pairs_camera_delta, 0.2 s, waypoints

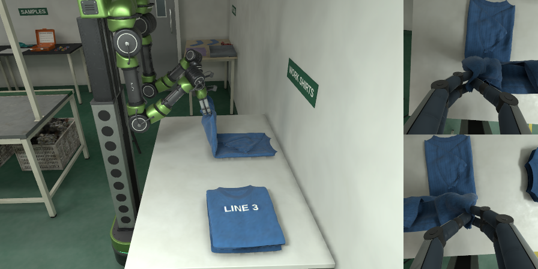R 29 -122 1529, 28 83 47, 2 49 -87, 0, tips 0 -8 144, 12 6 146, -12 5 147. L 20 -221 1707, 28 84 47, 2 48 -87, 0, tips 0 8 144, 12 -5 148, -12 -4 146. Base. Camera 927, -3 -87 -49

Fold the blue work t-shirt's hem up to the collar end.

R: position x=+0 y=-1 z=-1 rotation rx=+0.0 ry=+0.1 rz=-0.1 thumb thumb_x=+0 thumb_y=+29 thumb_z=-18 index index_x=+0 index_y=-23 index_z=-14 middle middle_x=+0 middle_y=-26 middle_z=-16 | L: position x=+0 y=-1 z=-1 rotation rx=+0.0 ry=+0.1 rz=-0.1 thumb thumb_x=+0 thumb_y=-28 thumb_z=-18 index index_x=+0 index_y=+27 index_z=-16 middle middle_x=+0 middle_y=+24 middle_z=-15 | base forward=+0 left=+0 turn_left=+0.0
